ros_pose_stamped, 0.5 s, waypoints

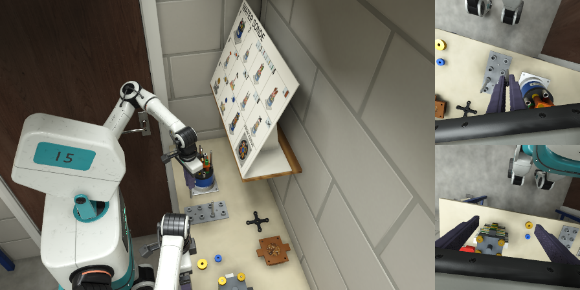R 295 -195 262, 0 0 -100, 0 100 0, 128. L 391 189 171, 0 -1 -100, -38 92 -1, 9. Base. Camera 280 -642 1254, 18 67 -72, 97 -25 1
right_pose: {position: {x: 0.2951, y: -0.1946, z: 0.2622}, orientation: {x: 0.000, y: -1.000, z: -0.001, w: 0.000}}
right_gripper: {position: 0.1280}
left_pose: {position: {x: 0.3910, y: 0.1892, z: 0.1705}, orientation: {x: -0.195, y: 0.981, z: -0.003, w: 0.000}}
left_gripper: {position: 0.0086}
base: {forward: 0.0000, left: 0.0000, turn_left: 0.000}

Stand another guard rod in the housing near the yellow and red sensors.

right_pose: {position: {x: 0.2950, y: -0.1948, z: 0.2620}, orientation: {x: 0.000, y: -1.000, z: 0.000, w: 0.000}}
left_pose: {position: {x: 0.4183, y: 0.2866, z: 0.2224}, orientation: {x: -0.337, y: 0.941, z: 0.001, w: 0.000}}
left_gripper: {position: 0.0000}
